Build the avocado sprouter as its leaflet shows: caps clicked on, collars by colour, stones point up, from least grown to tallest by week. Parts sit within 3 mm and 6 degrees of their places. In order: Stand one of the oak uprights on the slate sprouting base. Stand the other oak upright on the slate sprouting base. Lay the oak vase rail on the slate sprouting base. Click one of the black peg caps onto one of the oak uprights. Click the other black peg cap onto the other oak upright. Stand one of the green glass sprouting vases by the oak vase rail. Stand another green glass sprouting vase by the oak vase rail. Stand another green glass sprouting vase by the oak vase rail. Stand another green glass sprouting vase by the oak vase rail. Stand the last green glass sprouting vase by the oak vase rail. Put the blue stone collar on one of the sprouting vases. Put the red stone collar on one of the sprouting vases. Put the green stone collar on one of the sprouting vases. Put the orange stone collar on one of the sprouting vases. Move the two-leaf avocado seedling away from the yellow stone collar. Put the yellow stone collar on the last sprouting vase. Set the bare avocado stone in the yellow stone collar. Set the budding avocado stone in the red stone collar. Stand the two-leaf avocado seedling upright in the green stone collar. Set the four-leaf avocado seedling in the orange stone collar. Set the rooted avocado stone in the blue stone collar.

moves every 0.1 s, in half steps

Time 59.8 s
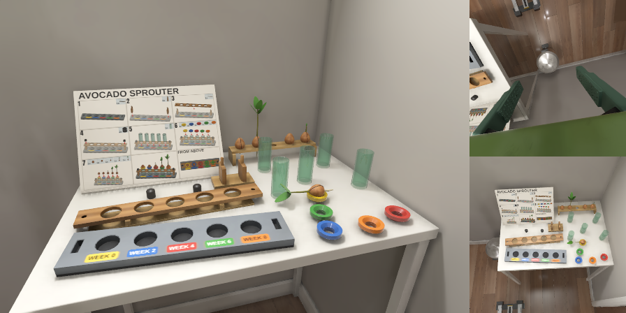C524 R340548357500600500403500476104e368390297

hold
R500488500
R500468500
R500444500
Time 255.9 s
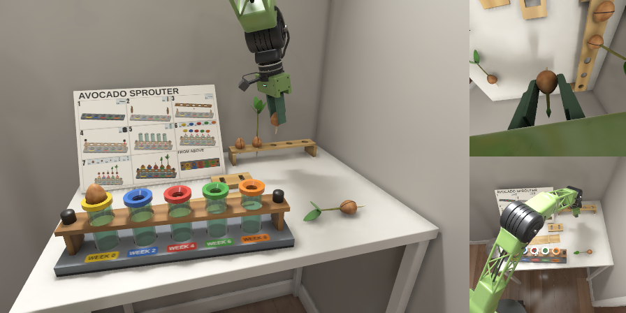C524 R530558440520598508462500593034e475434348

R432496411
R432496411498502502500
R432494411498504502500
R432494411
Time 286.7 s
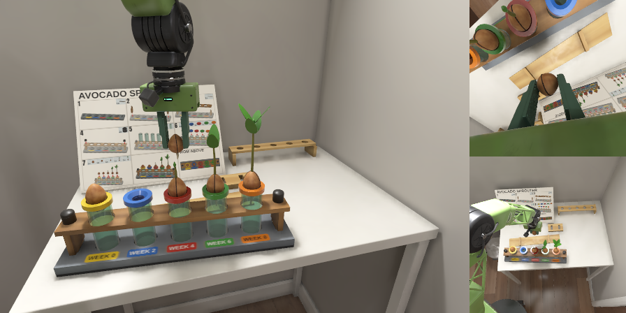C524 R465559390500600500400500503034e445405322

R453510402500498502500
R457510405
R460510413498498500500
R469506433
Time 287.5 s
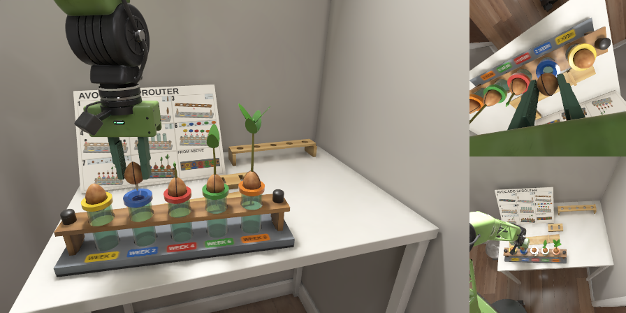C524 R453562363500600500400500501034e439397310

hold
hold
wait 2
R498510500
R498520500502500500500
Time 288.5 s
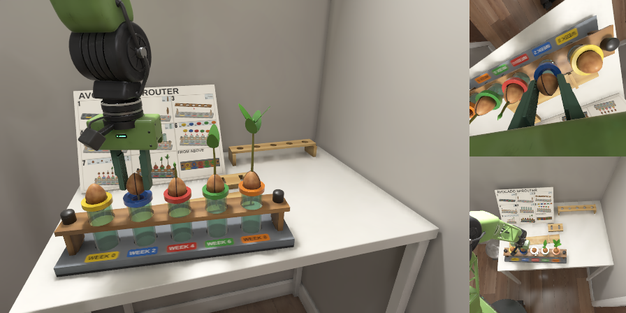C524 R453569363500600501400500501034e440400316

R500522500
R500514500
hold
hold
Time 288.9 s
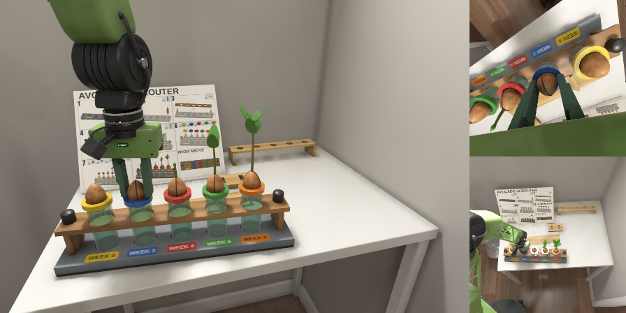C524 R453572363500600501400500501034e441402319

R500502500500500500510
R500500500500500500506
hold
hold
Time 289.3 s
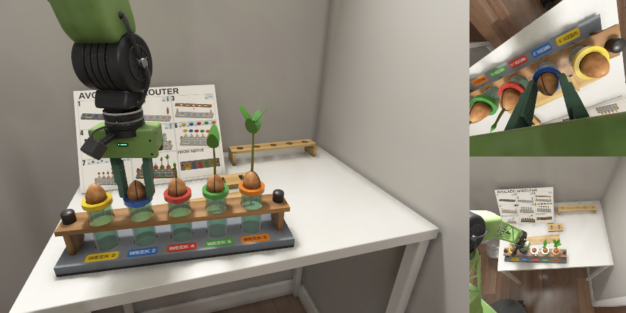C524 R453572363500600500400500501040e441402319

hold
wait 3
R500486500
R500472500
R500462498
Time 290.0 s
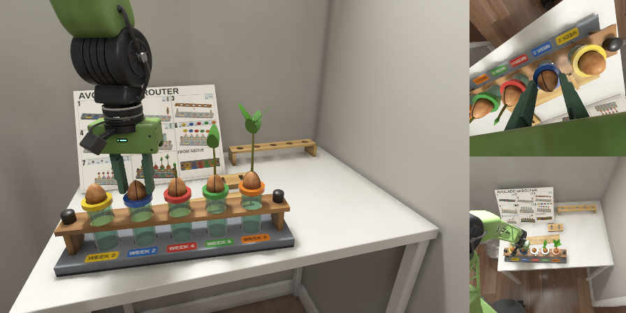C524 R453569363500600501400500501040e440400316

R501462494500500500529
R509466465
R520474434500500500540
R526490417500500500540
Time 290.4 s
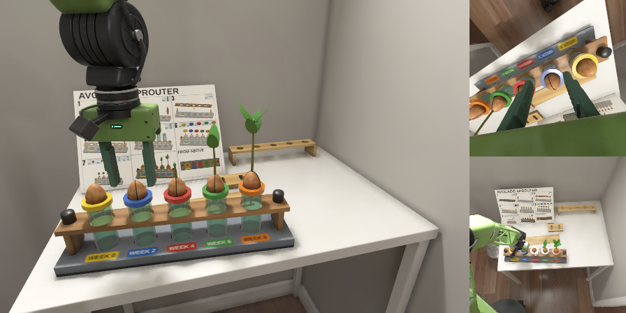C524 R455562356500600501400500501062e440395306

R524504417500500500528
R520508434
R515506454
R507504477
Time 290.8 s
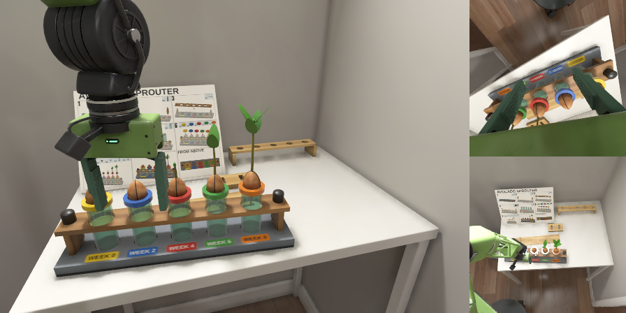C524 R459563341500600501400500501090e443393299

hold
hold
hold
hold
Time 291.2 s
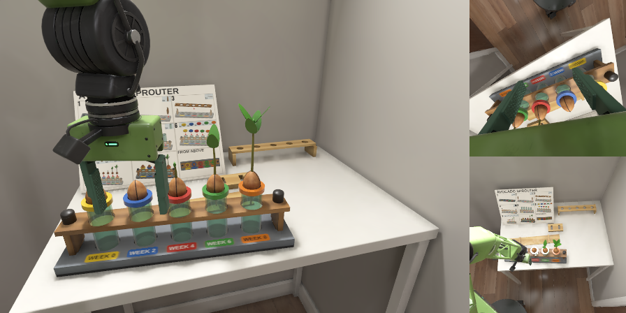C524 R459563340500600501400500502090e444393299

hold
hold
hold
hold
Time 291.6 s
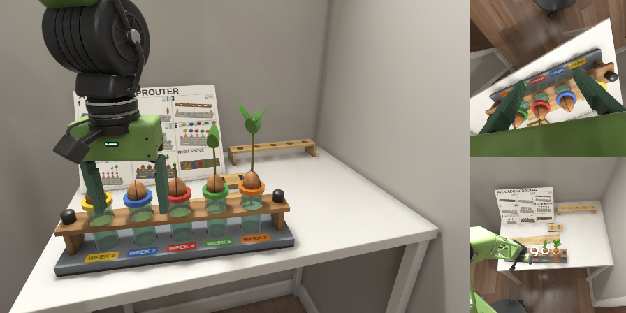C524 R459563340500600501400500501090e444393299

hold
hold
hold
hold
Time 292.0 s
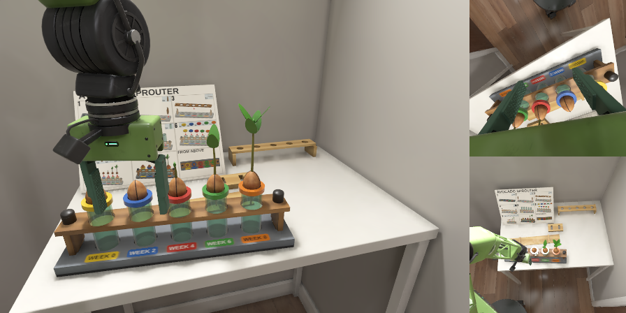C524 R459563340500600501400500501090e444393299

done
